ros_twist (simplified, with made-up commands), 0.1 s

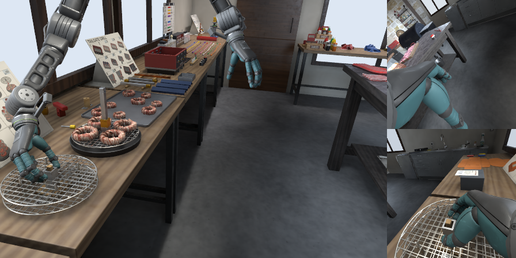R 499 -615 925, 46 40 -79, 64 -77 -1, 45, tips 15 17 124, 23 77 126, 7 77 126, -10 40 66. L 562 45 1103, 0 0 -100, -100 0 0, 96, tips 15 12 123, 21 -106 124, 4 -106 125, -13 -107 122. Base. Camera 1245 -740 1368, -70 58 -42, 63 78 5

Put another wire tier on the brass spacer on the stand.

right_twist: {linear: {x: 0.000, y: 0.000, z: 0.000}, angular: {x: 0.00, y: 0.00, z: 0.00}}
right_gripper: {position: 0.045}
right_thumb: {thumb_x: 0.000, thumb_y: 0.000, thumb_z: 0.000}
right_index: {index_x: 0.000, index_y: 0.000, index_z: 0.000}
right_middle: {middle_x: 0.000, middle_y: 0.000, middle_z: 0.000}
right_ring: {ring_x: 0.000, ring_y: 0.000, ring_z: 0.000}
left_twist: {linear: {x: 0.000, y: 0.000, z: 0.000}, angular: {x: 0.00, y: 0.00, z: 0.00}}
left_gripper: {position: 0.096}
left_thumb: {thumb_x: 0.000, thumb_y: 0.000, thumb_z: 0.000}
left_index: {index_x: 0.000, index_y: 0.000, index_z: 0.000}
left_middle: {middle_x: 0.000, middle_y: 0.000, middle_z: 0.000}
left_ring: {ring_x: 0.000, ring_y: 0.000, ring_z: 0.000}
cmd_vel: {linear: {x: 0.000, y: 0.000}, angular: {z: 0.00}}
